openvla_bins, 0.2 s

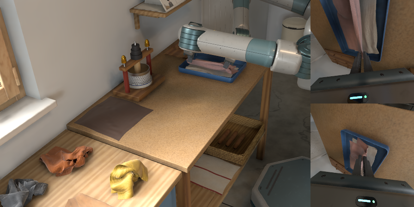R 363 -197 1977, -8 39 92, -41 83 -39, 8. L 189 -238 2071, 1 42 91, -41 83 -38, 9. Base. Camera 990, -7 -84 -54

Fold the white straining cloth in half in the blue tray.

125 138 127 138 131 123 9 125 137 127 138 130 123 9 128 128 128
